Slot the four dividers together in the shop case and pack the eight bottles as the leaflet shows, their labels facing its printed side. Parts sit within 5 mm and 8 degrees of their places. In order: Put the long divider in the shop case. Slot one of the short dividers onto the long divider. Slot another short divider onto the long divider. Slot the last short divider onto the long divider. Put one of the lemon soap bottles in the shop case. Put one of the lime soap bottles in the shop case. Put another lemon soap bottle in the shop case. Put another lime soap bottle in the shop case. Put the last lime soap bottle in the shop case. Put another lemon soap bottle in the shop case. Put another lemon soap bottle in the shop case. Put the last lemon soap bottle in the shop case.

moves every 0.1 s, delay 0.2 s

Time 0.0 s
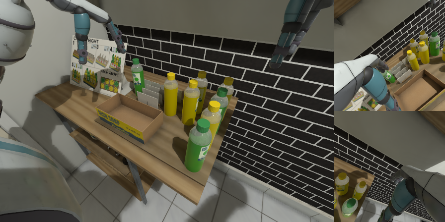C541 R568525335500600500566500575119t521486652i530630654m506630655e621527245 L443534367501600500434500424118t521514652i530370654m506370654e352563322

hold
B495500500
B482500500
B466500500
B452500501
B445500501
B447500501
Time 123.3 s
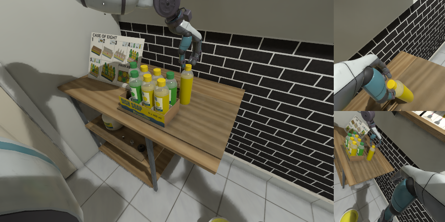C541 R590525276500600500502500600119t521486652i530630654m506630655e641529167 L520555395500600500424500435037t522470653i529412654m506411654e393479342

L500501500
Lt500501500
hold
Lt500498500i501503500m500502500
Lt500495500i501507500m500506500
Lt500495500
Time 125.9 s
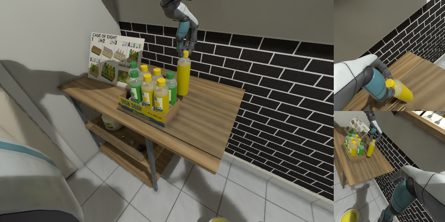C541 R590525276500600500502500600119t521486652i530630654m506630655e641529167 L513536396501600500440500420020t522465653i530421655m506427654e388472334

L466445504500471501500
L466446503501471501500
L466451500501472501500
L466457497500474502500
L468465495500477502500
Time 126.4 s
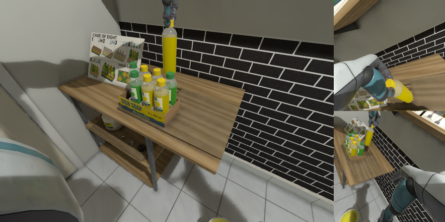C541 R590525276500600500502500600119t521486652i530630654m506630655e641529167 L495510398502600500485500401020t521465653i530421655m506427654e386459321

L468472493500479501500
L466481490500480501500
L461487488500479501500
L455492485500477501500e483503487
L450495483500475501500e479508489
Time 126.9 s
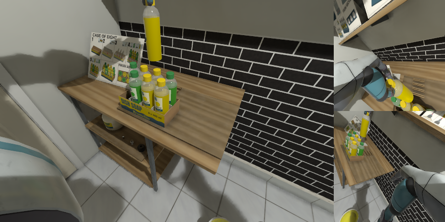C541 R590525276500600500502500600119t521486652i530630654m506630655e641529167 L478498394501600500523500403020t521465653i530421655m506427654e383452310

L451500484499475502500
L456502485499477502500
L464504487499480502500
L471507489500482501500
L478512493500484501500
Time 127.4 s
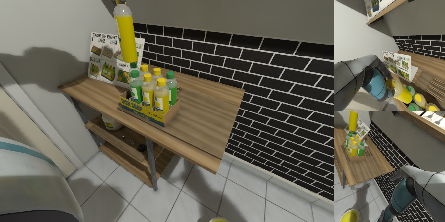C541 R590525276500600500502500600119t521486652i530630654m506630655e641529167 L456498387501600500559500419020t521465653i530421655m506427654e373454304

L484516496499485501500
L490526498499483501500
L495535499499481501500
L498542499500480501500
L500541500500482501500
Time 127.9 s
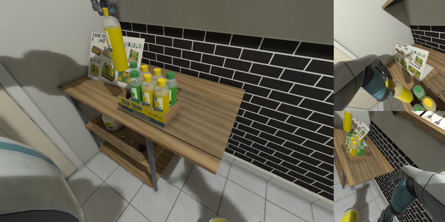C541 R590525276500600500502500600119t521486652i530630654m506630655e641529168 L448510385501600500581499441020t521465653i530421655m506427654e374453304

L500538500500485501500
L501533500500488500500
L500527500500492500500
L500521500500495500500
L500514499
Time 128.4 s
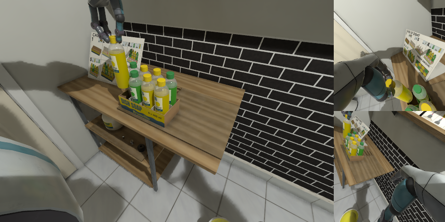C541 R590525276500600500502500600119t521486652i530630654m506630655e641529167 L448529385500600500593500462020t521465653i530421655m506427654e381453310

L500508499500499500500
L500503499
hold
hold
L500498500
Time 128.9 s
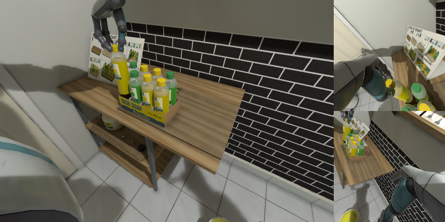C541 R590525276500600500502500600119t521486652i530630654m506630655e641529167 L448534385500600500594500465020t521465653i530421655m506427654e381454312

hold
L503500500
L505503500500499500500
L506504500
L505503500500499500500
L502503500
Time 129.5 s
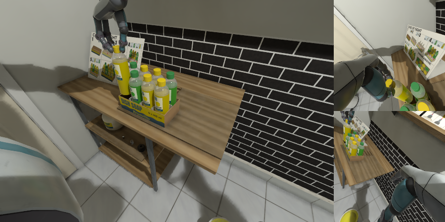C541 R590525276500600500502500600119t521486652i530630654m506630655e641529167 L449535385500600500594500466020t521465653i530421655m506427654e383454313

L500505500
L500508500
L500510500
L500513500
L500516500
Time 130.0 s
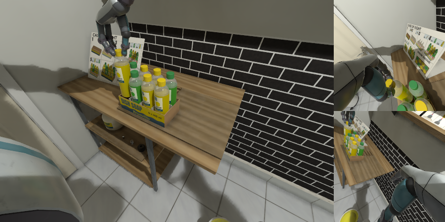C541 R590525276500600500502500600119t521486652i530630654m506630655e641529167 L450539385500600500594500466020t521465653i530421655m506427654e384455315

L500520500
L500522500
L500522500
L500520500
L500516499
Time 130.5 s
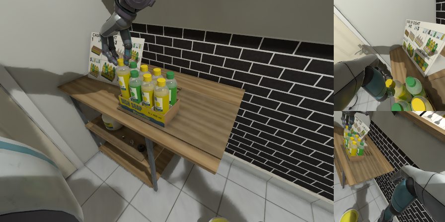C541 R590525276500600500502500600119t521486652i530630654m506630655e641529167 L450549385500600500594500466020t521465653i530421655m506427654e384458319

L500511499
L500506500
L500503500
hold
hold
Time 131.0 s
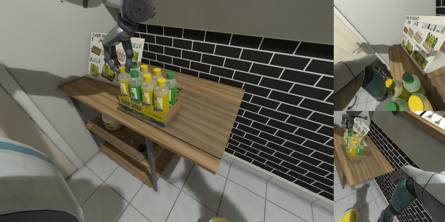C541 R590525276500600500502500600119t521486652i530630654m506630655e641529167 L450556385500600500594500466020t521465653i530421655m506427654e385460321

hold
Lt501488497i500509498m500503499
Lt500499500i500501500m500501500
Lt500501500i500499500m500499500
L500497500
L500492500t500500499i500499500m500499500
L500485500t500501500m500499500
L500477500t500504500i500496500m500494500
L498471501t500508500i499492499m500487499
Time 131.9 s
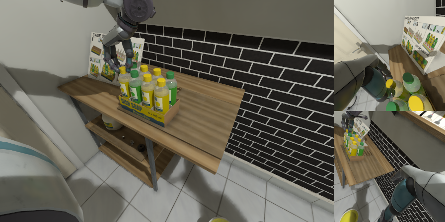C541 R590525276500600500502500600119t521486652i530630654m506630655e641529167 L450554385500600500594500466024t521467653i530419655m505425655e384459320

L493471504t500510500i500490499m500485500
L487474507t500511500i500489500m500485500
L479479512t500511500i500489500m500487500
L475482516t500510500i500491500m500489500
L475485516t500505500i500494500
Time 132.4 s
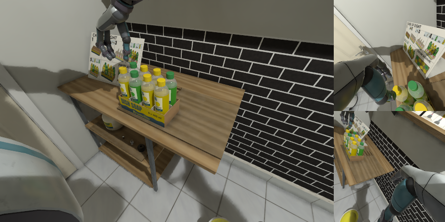C541 R590525276500600500502500600119t521486652i530630654m506630655e641529168 L446540387500600500594500466050t521479653i530407655m505408654e380457315

L479487514t500501500
L485491509
L490494506
hold
hold
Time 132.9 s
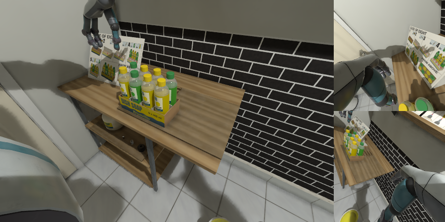C541 R590525276500600500502500600119t521486652i530630654m506630655e641529167 L436534394500600500594500466065t521485653i530400655m505399654e376459312

hold
hold
L500500500
hold
hold
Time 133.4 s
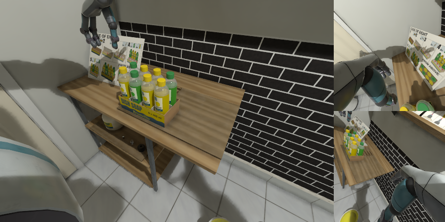C541 R590525276500600500502500600119t521486652i530630654m506630655e641529167 L435533395500600500594500466065t521485653i530400655m505399654e375459312

hold
hold
hold
hold
hold
